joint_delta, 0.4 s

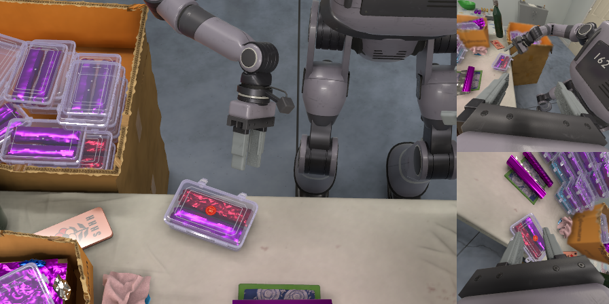R joints 32 70 -37 130 -144 74 -1, 467 -336 163, 71 -9 -70, 55 -56 62, 41. L joints 70 24 -39 86 -62 89 -44, 435 37 360, -30 -85 -43, -95 31 4, 94. Torso joints 301. Camera 1276 -286 1448, -54 -6 -84, -6 100 -3

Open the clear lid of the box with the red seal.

R422519422463362440425500
